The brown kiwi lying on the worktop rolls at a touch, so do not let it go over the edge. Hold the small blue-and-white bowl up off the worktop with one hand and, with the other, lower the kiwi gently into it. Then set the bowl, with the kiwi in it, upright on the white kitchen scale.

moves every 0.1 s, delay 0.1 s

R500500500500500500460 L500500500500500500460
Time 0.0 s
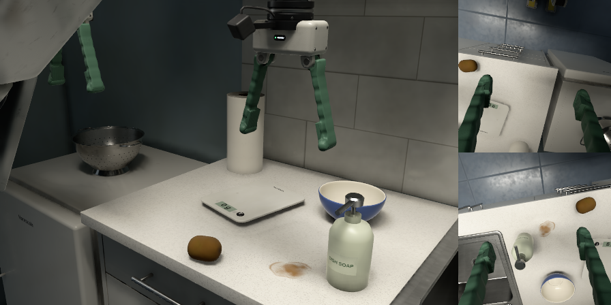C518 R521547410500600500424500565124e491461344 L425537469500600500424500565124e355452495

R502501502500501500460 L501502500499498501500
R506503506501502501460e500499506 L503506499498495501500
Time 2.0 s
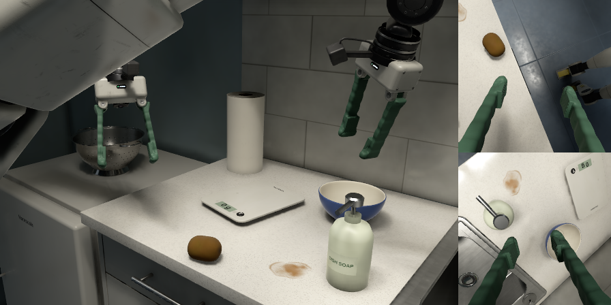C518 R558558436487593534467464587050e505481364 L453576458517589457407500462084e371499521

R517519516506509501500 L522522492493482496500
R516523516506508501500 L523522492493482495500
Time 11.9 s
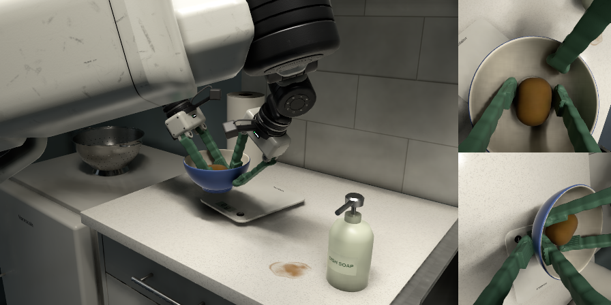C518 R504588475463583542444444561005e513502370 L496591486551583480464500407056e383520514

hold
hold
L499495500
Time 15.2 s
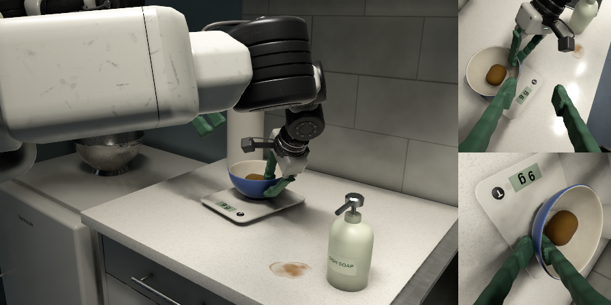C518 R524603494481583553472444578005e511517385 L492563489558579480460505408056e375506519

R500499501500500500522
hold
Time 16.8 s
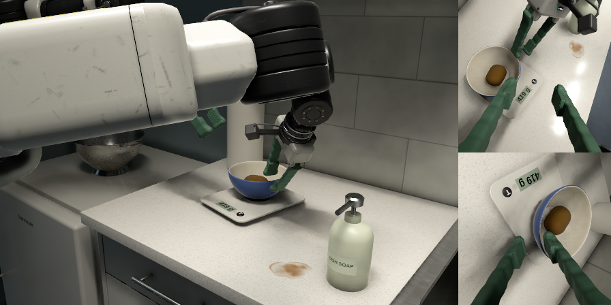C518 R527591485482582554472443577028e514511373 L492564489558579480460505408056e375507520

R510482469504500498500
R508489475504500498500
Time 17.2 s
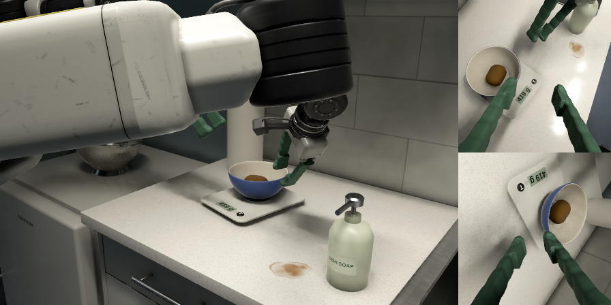C518 R530585474485580559470440574028e515510359 L492563488558579480460505408056e375507520

hold
R500500501500499500500
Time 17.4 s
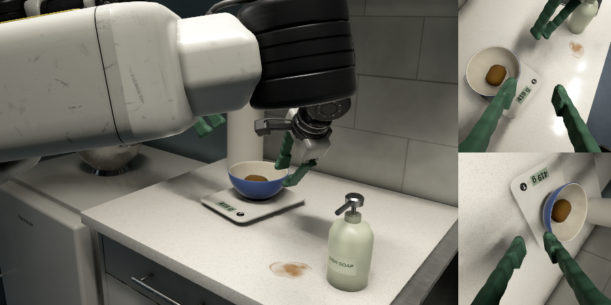C518 R531585473484579559470439574028e515510358 L492564488558579480460505408056e375507520

hold
hold
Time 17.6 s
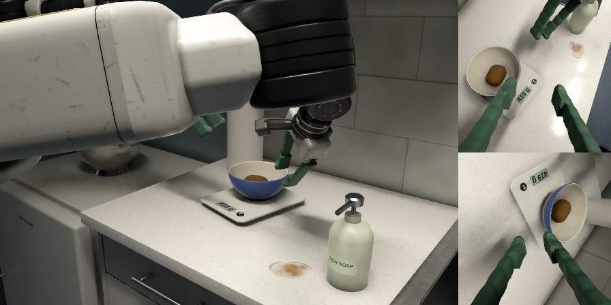C518 R531585473484579559470439574028e515510358 L492564488558579480460505408056e375507519

R500500500
L500500500
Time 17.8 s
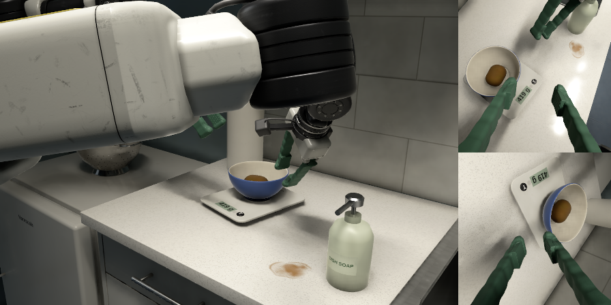C518 R531585473484579559470439574028e515510358 L492564488558579480460505408056e375507519

hold
hold
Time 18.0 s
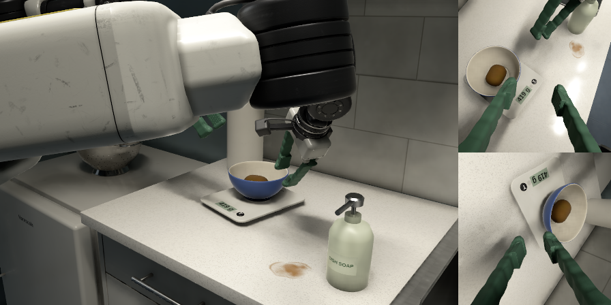C518 R531585473484579559470439574028e515510358 L492564488558579480460505408056e375507519

hold
hold
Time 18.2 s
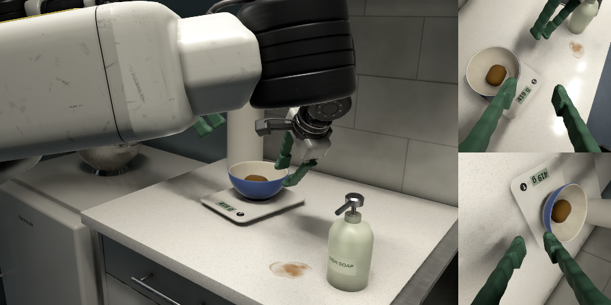C518 R531585473484579559470439574028e515510358 L492564488558579480460505408056e375507519

hold
hold
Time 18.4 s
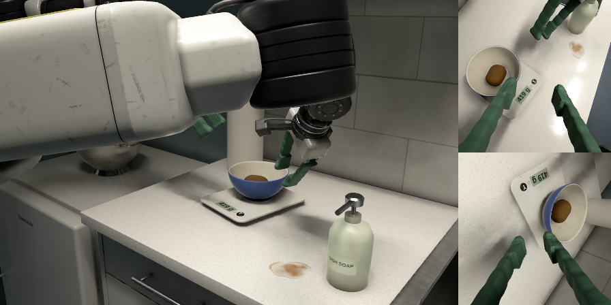C518 R531585473484579559470439574028e515510358 L492564488558579480460505408056e375507519

done
